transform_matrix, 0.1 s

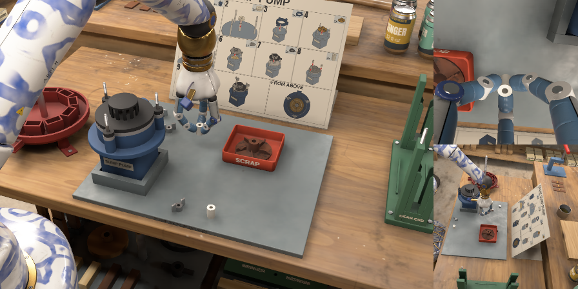R 578 -148 890, 1 -1 -100, 41 91 0, 10, tips 0 -14 146, 11 7 145, -11 6 145. Base. Camera -247 -452 1530, 75 24 -62, 31 -95 1
matrix: -0.911 0.413 0.011 0.578 0.413 0.911 -0.007 -0.148 -0.012 -0.002 -1.000 0.890; gripper: 0.010; thumb: 0.000 -0.014 0.146; index: 0.011 0.007 0.145; middle: -0.011 0.006 0.145
base: 0.000 0.000 0.000

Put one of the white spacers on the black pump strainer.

matrix: -0.982 0.189 0.012 0.578 0.189 0.982 -0.004 -0.147 -0.012 -0.002 -1.000 0.944; gripper: 0.000; thumb: 0.000 -0.006 0.142; index: 0.000 0.000 0.139; middle: -0.001 0.001 0.139
